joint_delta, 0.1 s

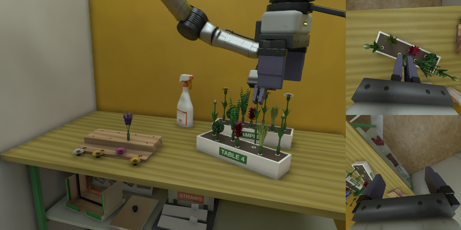R joints 76 -3 -98 50 -96 75 -125, 605 57 387, 0 0 -100, 0 -100 0, 94. L joints 5 50 -12 71 84 -76 -99, 399 497 236, 5 -50 -87, -99 -12 1, 9. Torso joints 722. Base. Camera 753 -421 454, -60 74 -28, 78 63 1

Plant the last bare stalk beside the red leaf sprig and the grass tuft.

L501496498492498503493491 B500500500
